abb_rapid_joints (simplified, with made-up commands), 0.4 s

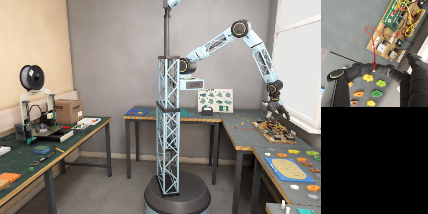R joints 50 54 11 101 23 23 -74, 632 -393 185, 26 17 -95, 95 13 28, 5, tips 0 -16 157, 30 95 176, 0 12 160, -30 95 176. Torso joints 739. Base. Camera -506 -1774 635, 19 96 -21, 98 -19 0
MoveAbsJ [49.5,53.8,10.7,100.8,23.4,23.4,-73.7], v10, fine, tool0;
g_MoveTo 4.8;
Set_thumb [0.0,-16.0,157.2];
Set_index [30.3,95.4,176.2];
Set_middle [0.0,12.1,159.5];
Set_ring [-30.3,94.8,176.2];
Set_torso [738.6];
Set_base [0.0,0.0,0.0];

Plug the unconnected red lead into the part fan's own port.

MoveAbsJ [47.0,43.7,10.2,104.7,28.0,28.9,-61.8], v300, fine, tool0;
g_MoveTo 0.0;
Set_thumb [0.0,-8.4,153.1];
Set_index [30.3,95.9,175.5];
Set_middle [0.0,1.1,153.9];
Set_ring [-30.3,95.7,176.0];
